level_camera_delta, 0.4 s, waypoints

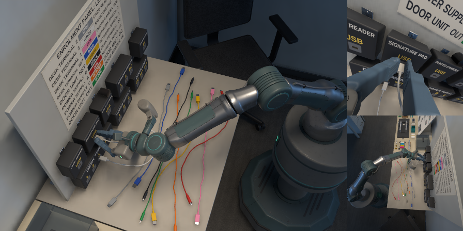R -261 1063 656, -85 35 40, 37 -15 92, 14. Base. Camera 1254, -1 82 57, 100 1 0

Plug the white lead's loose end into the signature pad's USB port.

R492500504499499501486 B500500500
